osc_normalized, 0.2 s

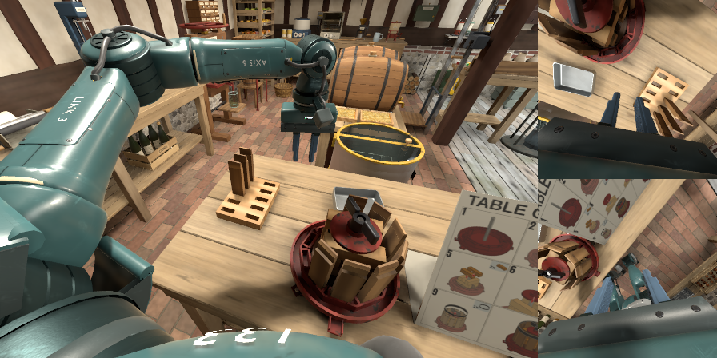R 297 -249 369, -1 -1 -100, -46 -89 1, 52. L 513 168 250, 1 -1 -100, -39 92 -2, 26. Base. Head 29 40. Camera 104 41 531, 67 37 -64, 48 -88 0

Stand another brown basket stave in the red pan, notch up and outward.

[0.000, 0.000, 0.000, 0.000, 0.000, 0.000, 0.06, -0.003, 0.232, 0.006, -0.004, 0.000, -0.416, 0.53, 0.000, 0.000, 0.000, 0.000, 0.000]
